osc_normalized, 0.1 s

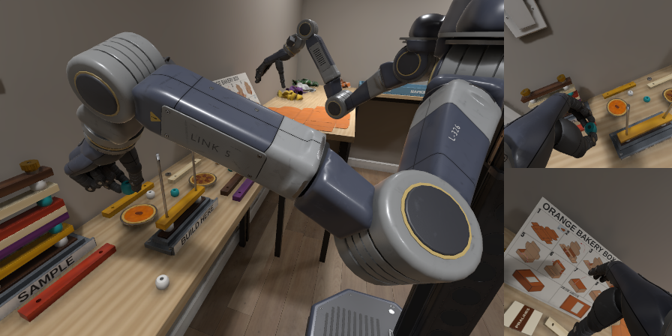R 569 -386 254, 9 -4 -99, 99 -7 10, 96, tips 15 -12 123, 21 106 124, 4 106 125, -13 107 122, -28 104 102. L 582 408 188, 1 -34 -94, -100 -2 0, 15, tips 15 -33 123, 24 -63 125, 5 -63 125, -10 -41 57, -22 -41 51. Base. Camera 258 695 412, 30 -84 -44, -94 -34 2

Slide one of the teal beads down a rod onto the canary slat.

[0.000, 0.000, 0.000, 0.000, 0.000, 0.000, -1.00, 0.000, 0.000, 0.000, 0.000, 0.000, 0.000, 0.000, 0.000, 0.000, 0.000, 0.000, 0.000, 0.000, 0.000, 0.000, 0.009, -0.091, 0.083, 0.001, -0.002, -0.010, 0.99, 0.000, 0.000, 0.000, 0.000, 0.000, 0.000, 0.000, 0.000, 0.000, 0.000, 0.000, 0.000, 0.000, 0.000, 0.000, 0.000, 0.000, 0.000]
